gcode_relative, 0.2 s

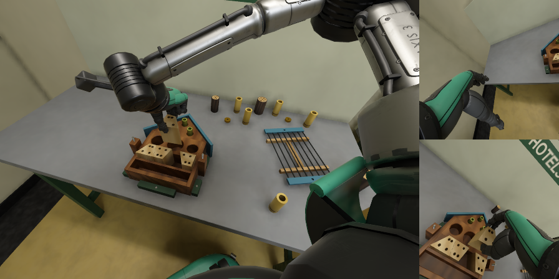R 466 -112 191, 8 -6 -100, 77 -63 10, 40, tips 14 21 124, 23 75 125, 6 76 125, -10 42 56, -22 42 51. L 409 331 397, 0 0 -100, -99 16 0, 96, tips 15 12 123, 21 -106 124, 4 -106 125, -13 -107 122, -28 -104 102. Base. Head -28 43. Camera 114 -39 504, 58 -34 -74, -46 -88 4

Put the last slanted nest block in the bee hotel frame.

T1 G91 G1 X-28.0 Y13.9 Z-12.7 A-0.3 B-0.8 C-2.6 S25.1
